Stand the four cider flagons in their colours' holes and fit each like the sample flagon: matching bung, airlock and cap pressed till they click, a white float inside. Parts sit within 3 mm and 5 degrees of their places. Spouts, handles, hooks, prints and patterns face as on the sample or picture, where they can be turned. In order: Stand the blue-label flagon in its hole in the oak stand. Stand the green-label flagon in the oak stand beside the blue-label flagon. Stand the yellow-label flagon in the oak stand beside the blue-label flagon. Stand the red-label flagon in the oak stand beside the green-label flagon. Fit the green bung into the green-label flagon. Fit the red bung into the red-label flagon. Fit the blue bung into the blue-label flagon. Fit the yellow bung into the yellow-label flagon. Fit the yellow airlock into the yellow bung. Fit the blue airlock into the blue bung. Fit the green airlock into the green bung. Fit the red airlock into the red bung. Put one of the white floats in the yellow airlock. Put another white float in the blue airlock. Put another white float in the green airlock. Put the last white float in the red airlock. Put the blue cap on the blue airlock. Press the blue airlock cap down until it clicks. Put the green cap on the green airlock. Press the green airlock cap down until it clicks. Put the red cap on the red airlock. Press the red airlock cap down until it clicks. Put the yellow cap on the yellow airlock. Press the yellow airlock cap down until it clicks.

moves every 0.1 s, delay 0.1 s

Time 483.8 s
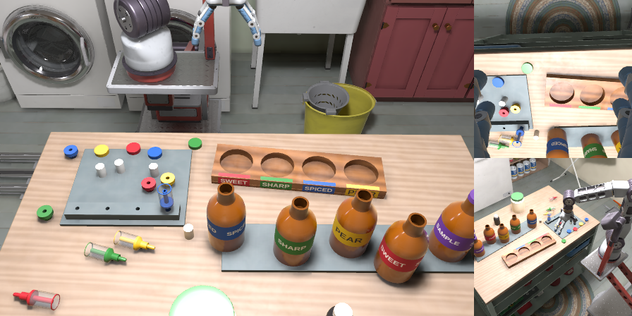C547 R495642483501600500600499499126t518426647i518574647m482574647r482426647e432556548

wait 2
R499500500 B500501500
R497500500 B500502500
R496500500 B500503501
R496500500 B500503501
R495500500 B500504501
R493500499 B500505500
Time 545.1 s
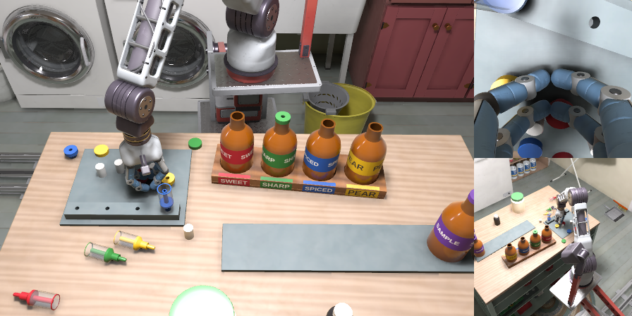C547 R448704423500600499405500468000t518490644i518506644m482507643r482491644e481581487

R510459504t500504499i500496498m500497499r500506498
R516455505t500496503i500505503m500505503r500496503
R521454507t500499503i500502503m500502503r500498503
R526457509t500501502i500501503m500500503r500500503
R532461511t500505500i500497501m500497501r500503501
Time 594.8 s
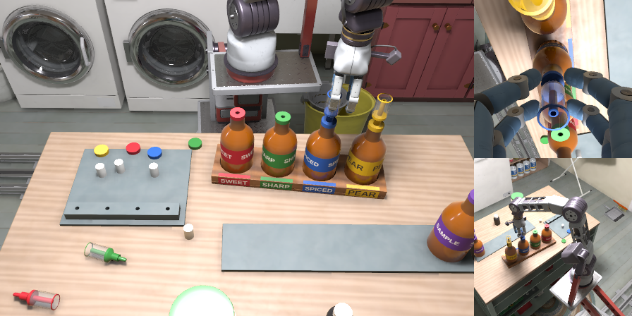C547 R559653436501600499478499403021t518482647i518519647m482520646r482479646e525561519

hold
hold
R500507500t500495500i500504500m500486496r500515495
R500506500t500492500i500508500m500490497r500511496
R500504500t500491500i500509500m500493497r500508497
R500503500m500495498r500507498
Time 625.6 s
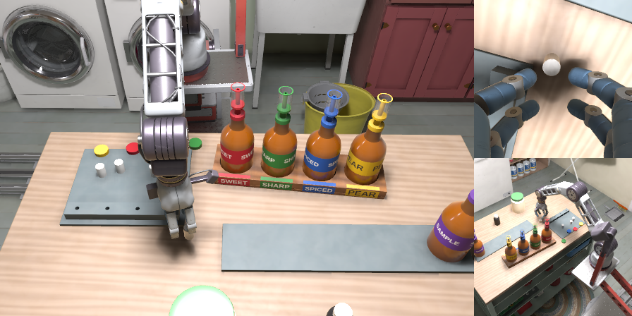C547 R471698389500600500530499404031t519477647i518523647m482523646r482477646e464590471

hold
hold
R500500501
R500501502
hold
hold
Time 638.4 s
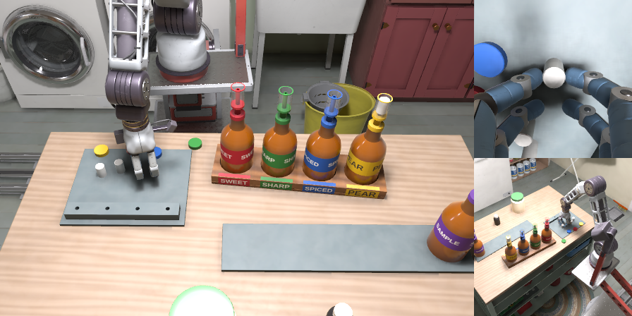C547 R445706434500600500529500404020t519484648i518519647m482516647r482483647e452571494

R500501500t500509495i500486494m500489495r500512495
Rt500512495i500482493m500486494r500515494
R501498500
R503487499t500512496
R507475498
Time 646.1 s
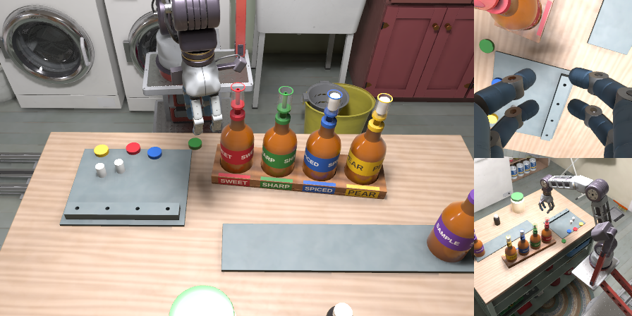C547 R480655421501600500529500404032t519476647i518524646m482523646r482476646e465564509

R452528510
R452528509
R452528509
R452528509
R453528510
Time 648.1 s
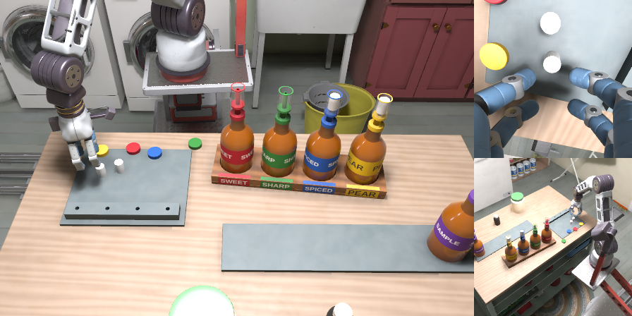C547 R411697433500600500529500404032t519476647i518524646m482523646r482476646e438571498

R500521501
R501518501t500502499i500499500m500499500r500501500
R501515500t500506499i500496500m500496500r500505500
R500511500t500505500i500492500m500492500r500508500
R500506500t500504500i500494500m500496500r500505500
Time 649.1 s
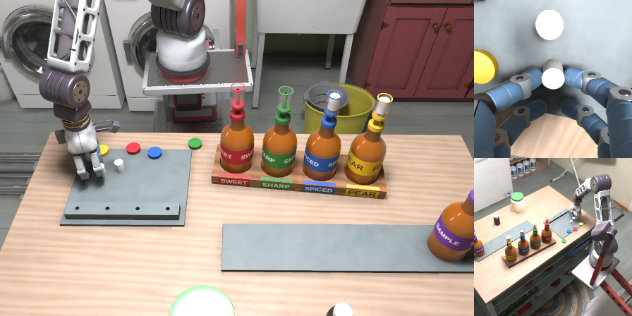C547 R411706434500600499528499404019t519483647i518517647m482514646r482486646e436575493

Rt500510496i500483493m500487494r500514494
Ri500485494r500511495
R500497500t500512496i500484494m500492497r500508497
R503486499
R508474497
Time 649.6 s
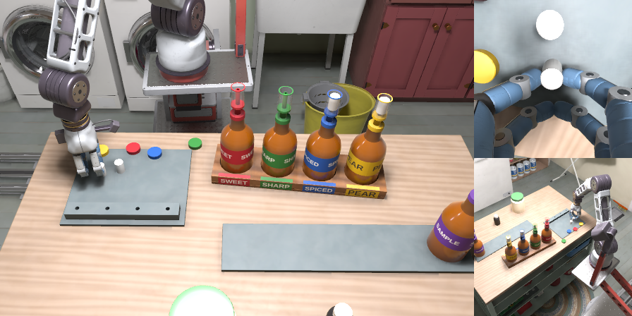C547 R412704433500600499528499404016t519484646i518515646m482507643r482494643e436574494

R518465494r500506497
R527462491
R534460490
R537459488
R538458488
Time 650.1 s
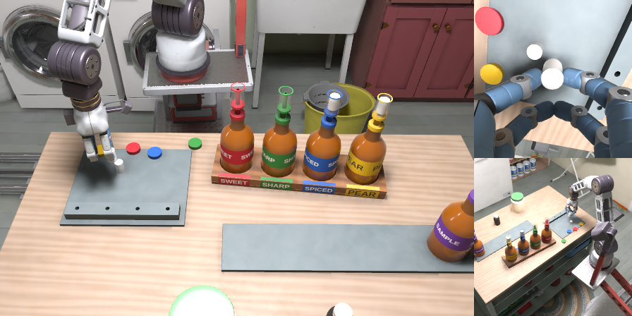C547 R424686430499600499528499404016t519484646i518516646m482507643r482495643e444568501

R539459488
R539459488
R538459487
R538459488
R539460488
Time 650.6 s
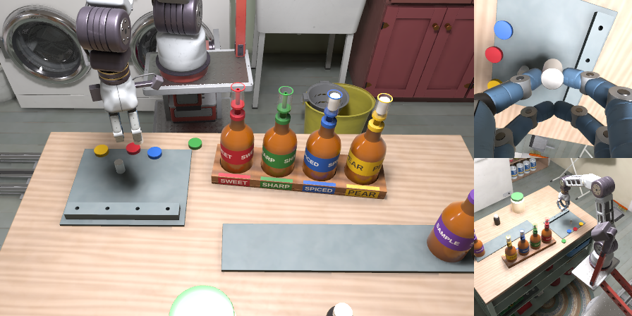C547 R447662423499600499528500404016t519484646i518516646m482507643r482495643e455563510

R540462490
R541466493
R542470496
R544473499
R545477503
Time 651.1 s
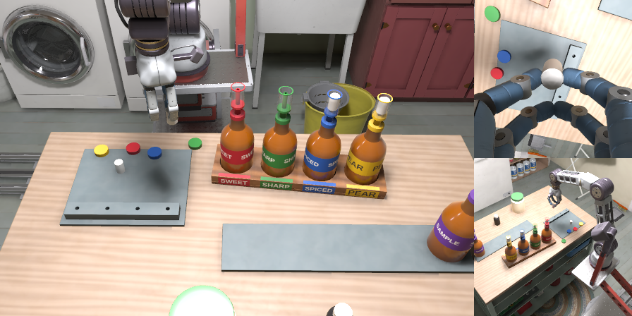C547 R469645421500600499528500404016t519484646i518516646m482507643r482495643e461562512

R547481506
R549485509
R550489513
R551493516
R553496518
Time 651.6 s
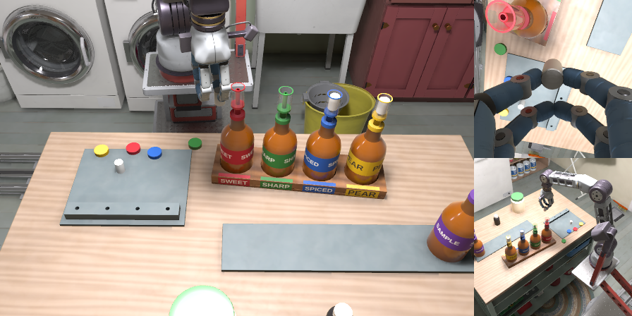C547 R494637427500600499528499404016t519484646i518516646m482507643r482495643e468562516

R554497520
R554498521
R554498520
R550499519
R531499512
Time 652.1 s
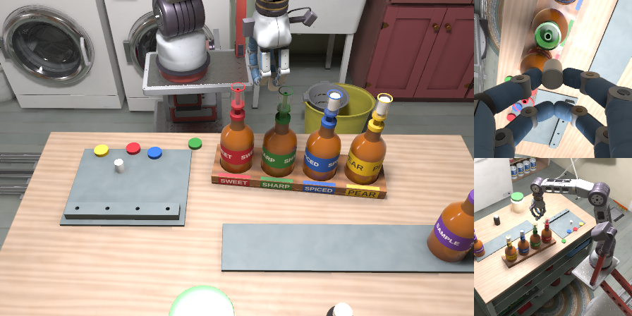C547 R522636438500600499528499404016t519484646i518516646m482507643r482495643e476562518

R511500505
hold
R500500500
R500501499
R499507500501500500500
R498513500
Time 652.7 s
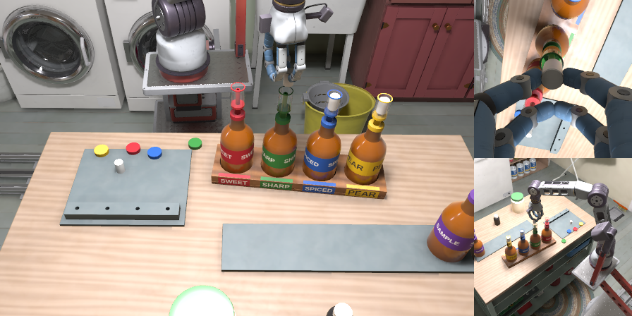C547 R525636439500600500528500404016t519484646i518516646m482507643r482495643e476562518

R498514500501500501500
R499512500
R500513500
R500514500
R500510500
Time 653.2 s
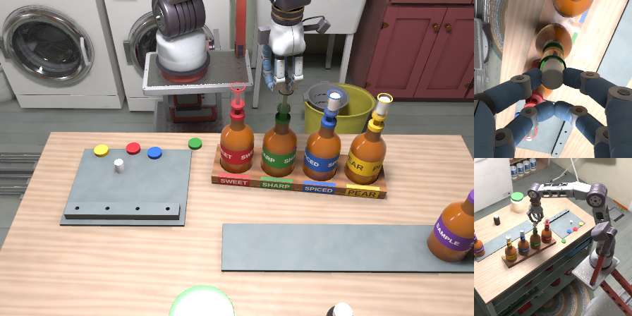C547 R524643439499600501528501404016t519484646i518516646m482507643r482495643e477563517

hold
hold
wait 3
R500501501
hold
hold
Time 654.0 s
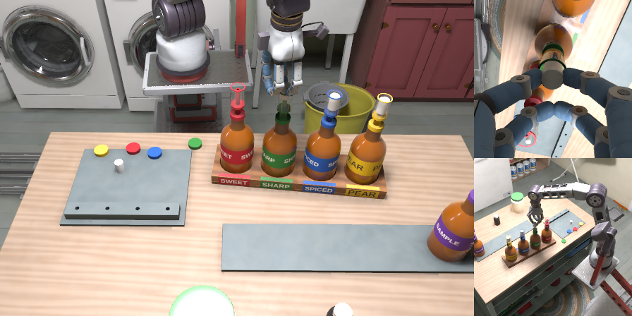C547 R524645439499600501528501404016t519484646i518516646m482507643r482494643e477563517

hold
Rt500506498i500492498m500497499r500503499
R500500500t500501500i500499500m500499500r500501500
R500499500t500499500i500501500m500501500r500499500
R500499500
Rt500499500i500501500m500501500r500499500
R500499500m500501500r500499500
Rt500495499i500505499m500505500r500495500
Rt500494500i500507500m500511502r500488502
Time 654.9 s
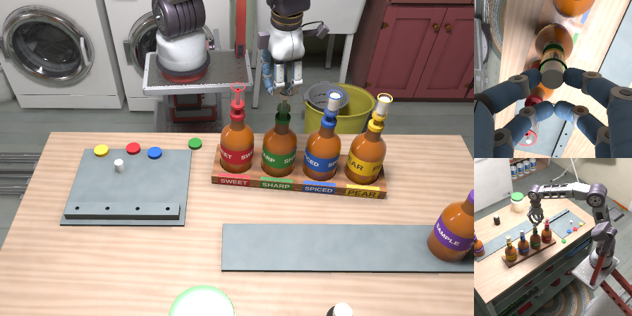C547 R524645439499600501528501404021t519482647i518518646m482509643r482493643e477563517

Rm500512503r500487503
Ri500503501m500510503r500489503
Rm500506502r500493502
Rm500504501
hold
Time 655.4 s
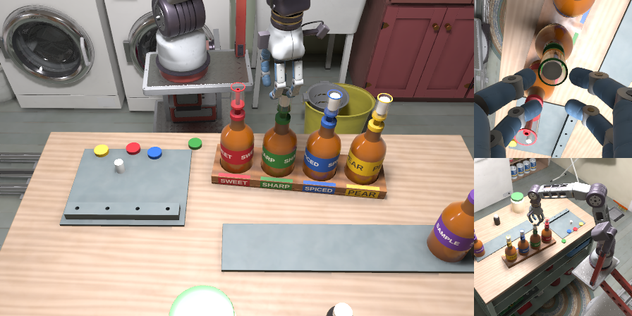C547 R524645439499600501528501404032t519476647i518524647m482522646r482478647e477563517

Rt500501500
Rr500499500
hold
R495496497
R486490491
R474487483
R464490476
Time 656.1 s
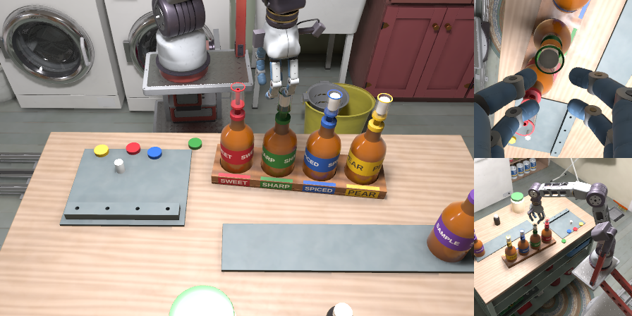C547 R520642437499600501528501404031t519477647i518524647m482523647r482477647e477563517

R457495473
R455498474
R455502478500500500500
R456507483
R457513490
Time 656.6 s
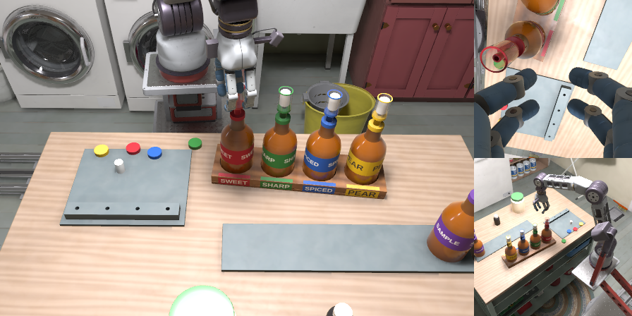C547 R496641423500600501528501404031t519477647i518524647m482523647r482477647e470564511

R458519497
R459524503499500500500
R459529508
R459532510
R459533511
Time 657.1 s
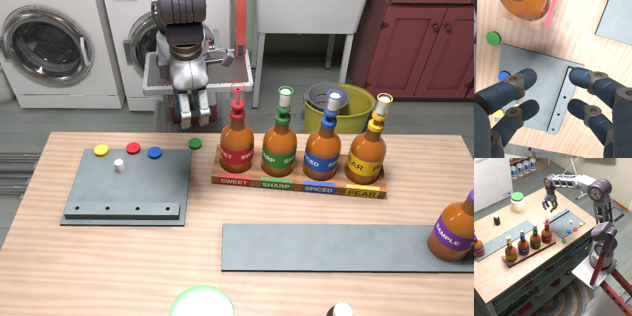C547 R474654424500600500528500404031t519477647i518524647m482523647r482477647e463563512

R459533512
R460533512
R460533512
R459533512
R459533512500501500500
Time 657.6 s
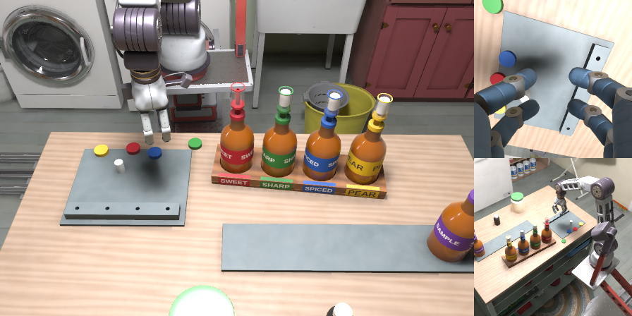C547 R453672430500600500528500404031t519477647i518524647m482523647r482477647e457563511

R459533511
R459533512
R459533512
R460533512
R460533511
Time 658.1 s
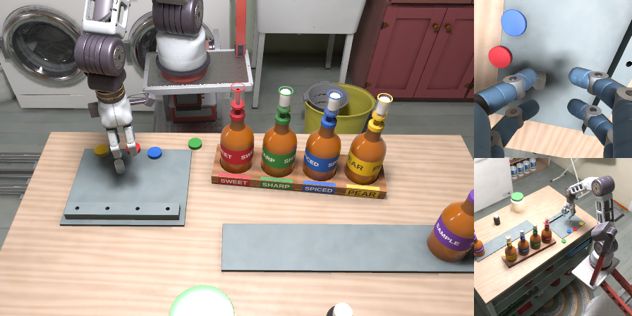C547 R431689435500600500527500404031t519477647i518524647m482523647r482477647e448566505

R468526509
R484513505
hold
hold
hold
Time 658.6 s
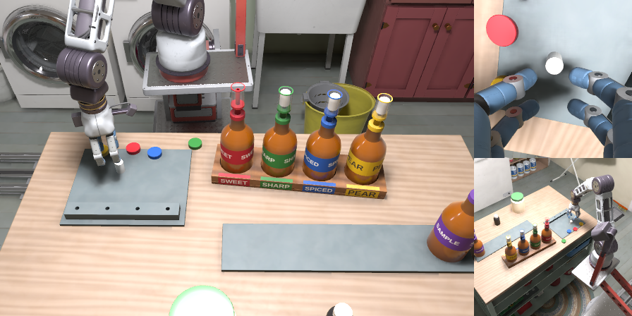C547 R423696438500600500527500404031t519477647i518524647m482523647r482477647e443568501

hold
R500508499499500500500
R500517499
R500520499
R500517499t500502500i500498500m500498500r500502500
R500514499t500506500i500495500m500495500r500505500
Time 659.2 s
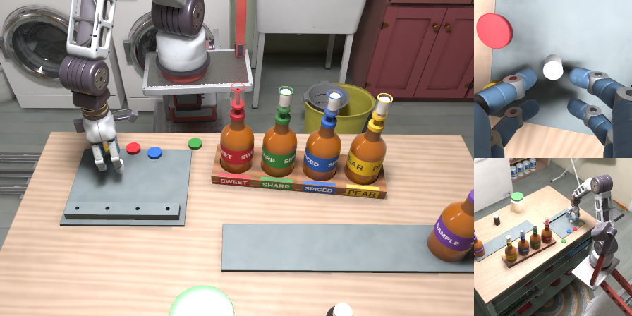C547 R423702437500600499527499404031t519477647i518524647m482523647r482477647e442571497

R500511500i500495500r500505500
Rt500506500i500495500m500495500r500505500
R500502500t500505500i500495500m500495500r500506500
Ri500495500m500495500
Rt500504498i500493498m500495498r500506498
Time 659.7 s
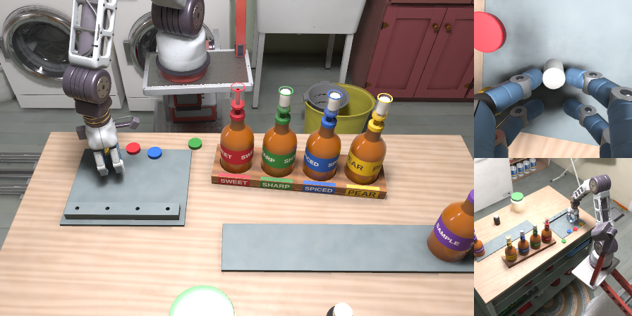C547 R423706437500600499527499404019t519484647i518519647m482517647r482484647e441572495

Rt500508496i500487495m500490496r500510495
Rt500510495i500484493m500489494r500512494
R500498500m500490496
R503487500t500511496
R507474501i500485494
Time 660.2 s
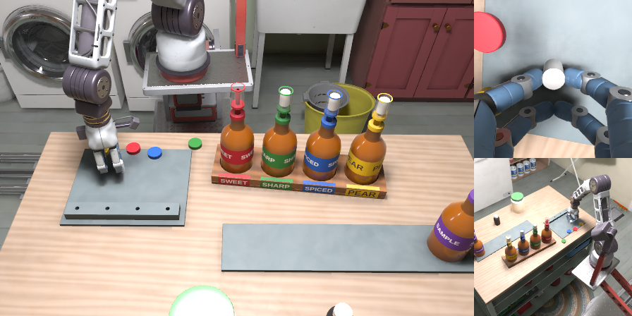C547 R423705437500600499527499404016t519485646i518517646m482507642r482494642e442571496

R516464501
R525460501
R531458501
R534457502
R536456502
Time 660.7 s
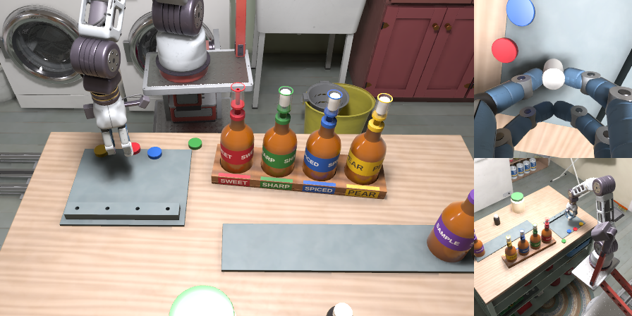C547 R434686438500600499527499404016t519485646i518517646m482506643r482494642e451563511

R536456502
R535457501
R535457502
R536457501
R536457502
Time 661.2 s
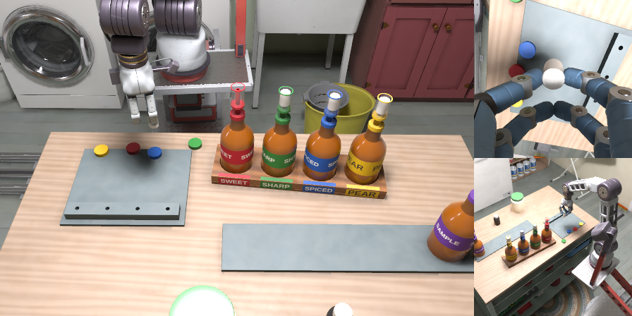C547 R453663440500600499527499404016t519485646i518517646m482506643r482494642e458559525

R536457501
R536458502
R538464501
R541470502
R545477502
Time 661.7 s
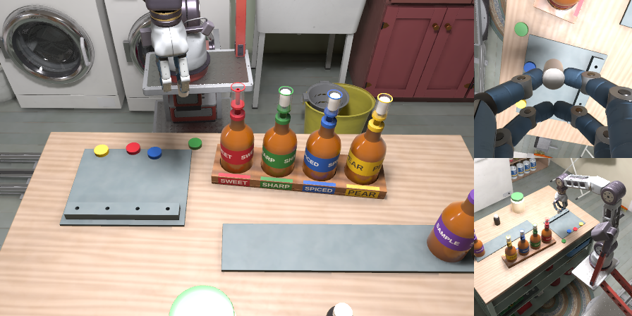C547 R472642441500600499527499404016t519485646i518517646m482506643r482494642e461558532

R548483502
R551491502
R549497502
R532500501
R512500500
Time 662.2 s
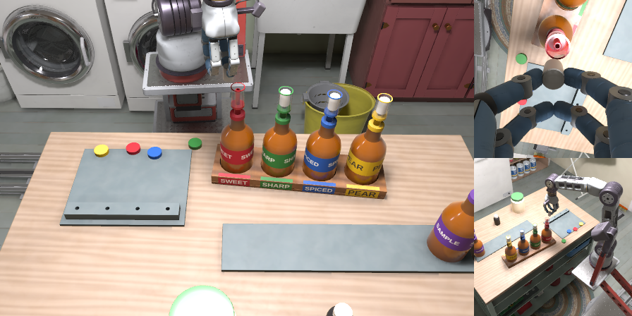C547 R497636443500600499527500404016t519485646i518517646m482506643r482494642e466558529

R501499500
hold
R499502500
R499507499
R499513499
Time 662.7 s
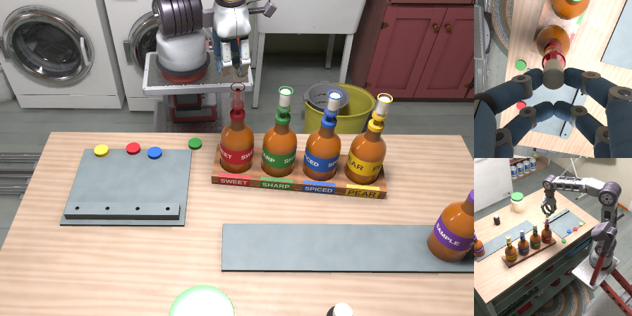C547 R498636443500600499527499404016t519485646i518517646m482506643r482494642e466558529

R499515499
R499515500
R499515500
R499515500
R500510500
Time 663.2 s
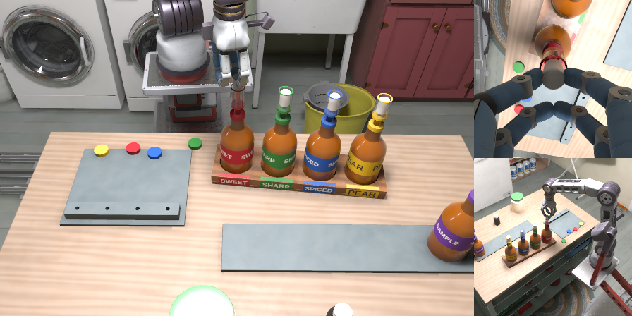C547 R498643442500600499527499404016t519485646i518517646m482506643r482494642e466558528

hold
R500501501
R500501501501500501500
hold
R500501500
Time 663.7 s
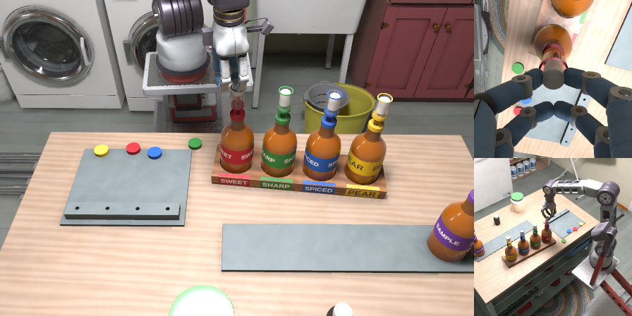C547 R498645442500600500527500404016t519485646i518517646m482506643r482494642e466559527

Rt500508496i500489496m500497498
R500500500t500503499i500496499m500499500r500501500
Rt500499500i500501500m500501500r500499500
R500499500
Rt500499500i500501500m500501500r500499500
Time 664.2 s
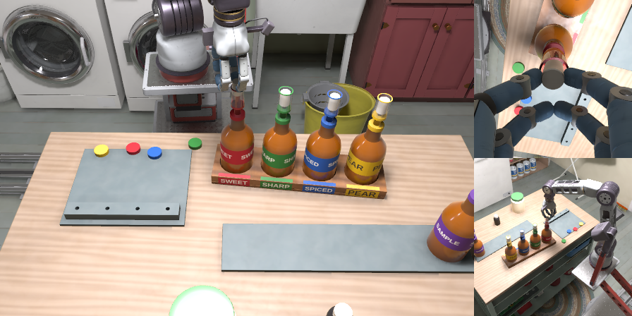C547 R498645442500600500527500404019t519483647i518518646m482508643r482493643e466559527

R500499500i500501500m500501500r500499500
R500499500t500497500i500503500m500503500r500497500
Rt500494500i500507500m500510502r500490502
Rm500512503r500488503
Ri500504500m500511503r500489503
Ri500500501m500508502r500492502
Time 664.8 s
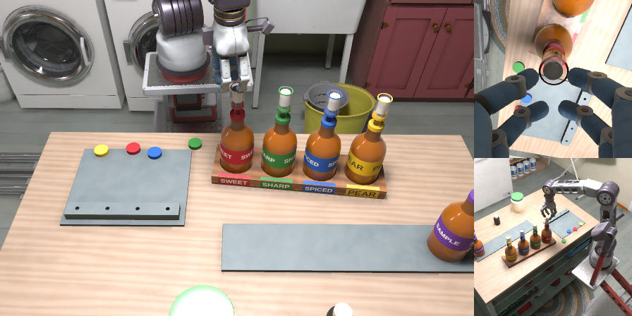C547 R498645442500600500527500404031t519477647i518524646m482517645r482483645e466559527

Ri500499500
Rr500497501
Ri500499500
hold
Rm500501500
hold
R494499502
R483498505500501500500
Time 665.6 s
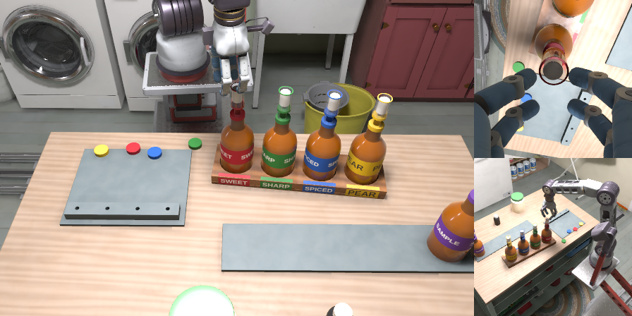C547 R498645442500600500527500404031t519477647i518524647m482523646r482477647e466559527

R471507508500503499500t500497500i500503500m500503500r500497500
R465524508500505500500
R463538509500506500500
R464544509500506500500
R464545509500506500500
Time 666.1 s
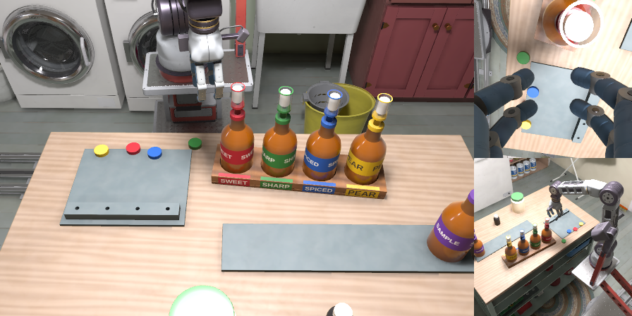C547 R482656446500600500520500402037t519474647i518526647m482526647r482474647e462558530

R465545508500505500500
R465545508499505500500
R465545508499506501500
R465545509500506501500
R465546509500505500500
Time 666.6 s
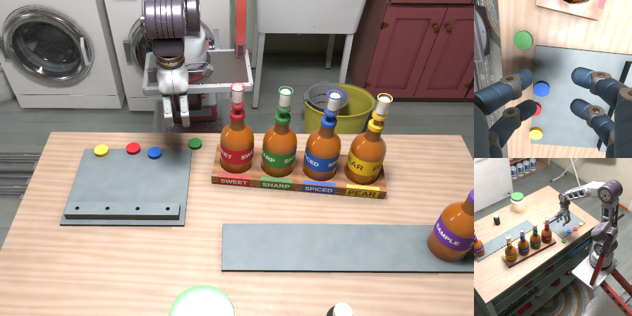C547 R463680450500600500510500400037t519474647i518526647m482526647r482474647e459559522

R466546508500505500500
R467547508500506500500
R475536506500505501500
R487518504
hold
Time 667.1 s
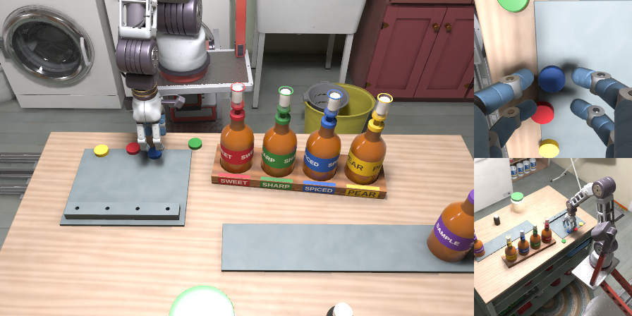C547 R447701453501600500500500400037t519474647i518526647m482526647r482474647e454564509

R500500500499500500500
hold
hold
R500508500
R500516500
